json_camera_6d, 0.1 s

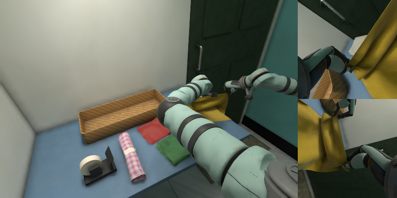R 431 -31 853, 20 53 83, -75 -47 47, 0, tips 13 35 106, 18 41 105, 4 39 106. L 227 5 866, -6 73 68, 1 68 -73, 0, tips 13 -32 105, 17 -42 105, 3 -39 106. Base. Camera 1370, -8 -83 -56
{"right": {"position": [0.431, -0.031, 0.853], "rotation": [-0.636, 0.710, -0.301, -0.746, -0.468, 0.473], "gripper": 0.000, "thumb": [0.013, 0.035, 0.106], "index": [0.018, 0.041, 0.105], "middle": [0.004, 0.039, 0.106]}, "left": {"position": [0.227, 0.005, 0.866], "rotation": [0.998, 0.034, 0.048, 0.013, 0.679, -0.734], "gripper": 0.000, "thumb": [0.013, -0.032, 0.105], "index": [0.017, -0.042, 0.105], "middle": [0.003, -0.039, 0.106]}, "base": [0.000, 0.000, 0.000]}

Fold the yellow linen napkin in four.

{"right": {"position": [0.432, -0.018, 0.847], "rotation": [-0.647, 0.703, -0.295, -0.743, -0.497, 0.448], "gripper": 0.000, "thumb": [0.015, 0.060, 0.095], "index": [0.015, 0.025, 0.098], "middle": [0.004, 0.032, 0.102]}, "left": {"position": [0.228, 0.015, 0.861], "rotation": [0.998, 0.033, 0.052, 0.014, 0.705, -0.709], "gripper": 0.000, "thumb": [0.015, -0.057, 0.093], "index": [0.016, -0.025, 0.097], "middle": [0.004, -0.030, 0.100]}, "base": [0.000, 0.000, 0.000]}
